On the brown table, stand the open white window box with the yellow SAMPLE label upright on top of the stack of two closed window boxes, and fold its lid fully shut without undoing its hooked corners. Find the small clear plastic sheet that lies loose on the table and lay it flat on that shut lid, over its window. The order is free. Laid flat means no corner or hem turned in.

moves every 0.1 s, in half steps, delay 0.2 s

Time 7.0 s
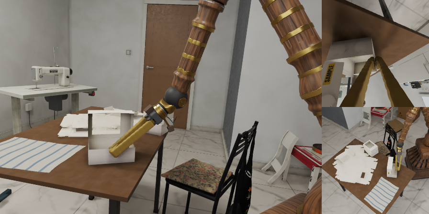C512 R456587460429567477530500405000

R517414583502536500500
R519414597502542498500
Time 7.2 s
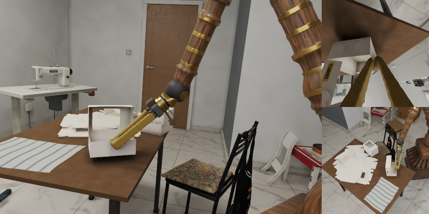C512 R457576466428567484522500402000

R519416599502542498500
R521418601504544498500
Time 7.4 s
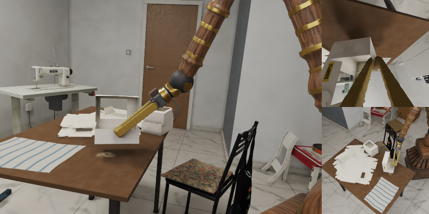C512 R460567477426567495507500400000

R521422601504546500500
R519440587504544500500
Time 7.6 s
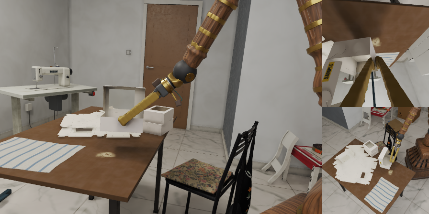C512 R461560485427568503495500400000

R516460573504538498500
R514470565502534498500
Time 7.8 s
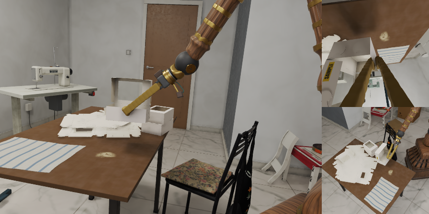C512 R464551498429568519475500403000

R511478551502528500500
R510486540502522500500
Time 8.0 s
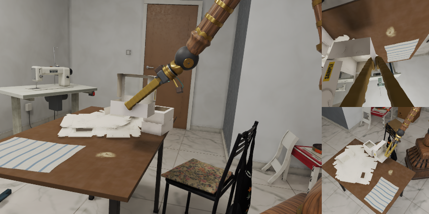C512 R465548505432568528463501407000

R508490534502520500500
R506492532502518498500
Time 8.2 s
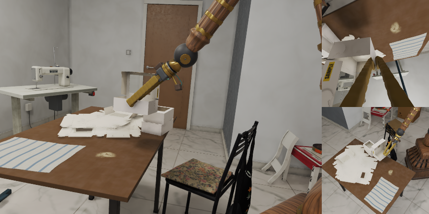C512 R466547509434568532457501410000

R508494532502516498500
R508494530500516500500
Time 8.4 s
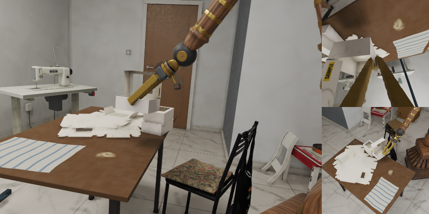C512 R467545513438568538449502414000

R508496530500518500500
R508498528502518500500
